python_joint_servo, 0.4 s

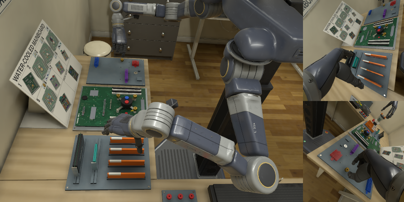R joints 64 60 -75 62 92 -98 -104, 442 -354 56, 0 0 -100, -17 99 0, 15, tips 15 25 124, 15 68 126, 7 44 74, -10 41 66, -21 39 60. L joints 86 62 -73 108 86 -81 -30, 413 309 192, 0 0 -100, -71 70 0, 96, tips 15 12 123, 21 -106 124, 4 -106 125, -13 -107 122, -28 -104 102. Torso joints 608. Base. Camera 424 746 825, -12 -69 -72, -99 6 10
right.servo_j([1.123, 1.040, -1.304, 1.079, 1.610, -1.704, -1.817])
right.gripper.move(0.015)
right.move_thumb(0.015, 0.025, 0.124)
right.move_index(0.015, 0.068, 0.126)
right.move_middle(0.007, 0.044, 0.074)
right.move_ring(-0.010, 0.041, 0.066)
right.move_little(-0.021, 0.039, 0.060)
left.servo_j([1.508, 1.083, -1.267, 1.877, 1.496, -1.419, -0.530])
left.gripper.move(0.096)
left.move_thumb(0.015, 0.012, 0.123)
left.move_index(0.021, -0.106, 0.124)
left.move_middle(0.004, -0.106, 0.125)
left.move_ring(-0.013, -0.107, 0.122)
left.move_little(-0.028, -0.104, 0.102)
torso.move(0.608)
base.move(0.000, 0.000, 0.000)

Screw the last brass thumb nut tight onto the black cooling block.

right.servo_j([1.114, 1.013, -1.313, 1.050, 1.585, -1.679, -1.848])
right.gripper.move(0.016)
right.move_thumb(0.016, 0.026, 0.125)
right.move_middle(0.006, 0.044, 0.073)
